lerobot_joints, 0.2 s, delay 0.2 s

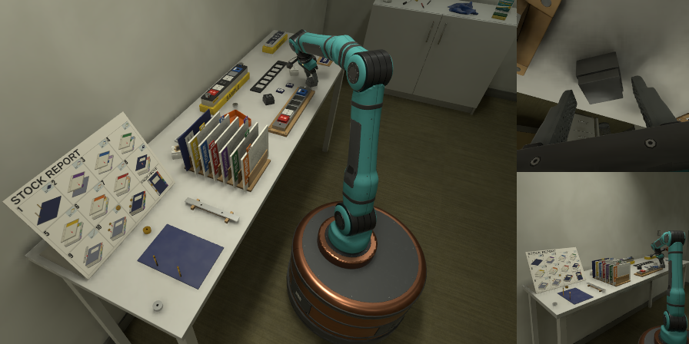R joints 54 10 97 -26 71 90, 401 -621 41, -31 -29 -91, 70 -72 0, 64. Camera 184 938 873, 22 -68 -70, -95 -31 1
{"j1.pos": 53.7, "j2.pos": 10.2, "j3.pos": 97.2, "j4.pos": -26.3, "j5.pos": 70.9, "j6.pos": 90.5, "grip.pos": 58}

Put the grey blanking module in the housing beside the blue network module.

{"j1.pos": 53.7, "j2.pos": 10.2, "j3.pos": 97.1, "j4.pos": -26.3, "j5.pos": 71.1, "j6.pos": 90.4, "grip.pos": 0}
